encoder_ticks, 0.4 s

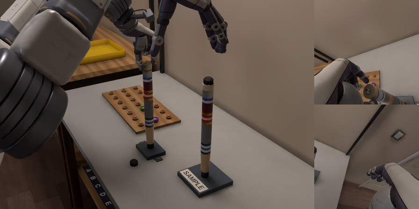R joints 127 39 -83 86 -90 97 -133, 556 -188 1227, 0 0 -100, 100 0 0, 96, tips 15 -12 123, 21 106 124, 4 106 125, -13 107 122, -28 104 102. L joints 134 38 -116 107 87 -92 102, 544 212 1057, 1 -1 -100, -75 -66 0, 22, tips 15 -21 124, 16 -73 126, 6 -44 74, -10 -40 66, -22 -39 59. Torso joints 583. Base. Camera 386 -806 1424, 16 88 -44, 98 -19 -3
3493,2489,1102,3026,1019,3150,536,96,15,-12,123,21,106,124,4,106,125,-13,107,122,-28,104,102,3575,2482,724,3264,3035,1006,3209,22,15,-21,124,16,-73,126,6,-44,74,-10,-40,66,-22,-39,59,583,0,0,2048

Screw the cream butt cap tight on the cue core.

3493,2489,1102,3027,1019,3150,537,96,15,-12,123,21,106,124,4,106,125,-13,107,122,-28,104,102,3560,2414,715,3199,3091,906,3384,22,15,-20,124,16,-73,125,6,-44,74,-10,-41,66,-21,-40,59,583,0,0,2048
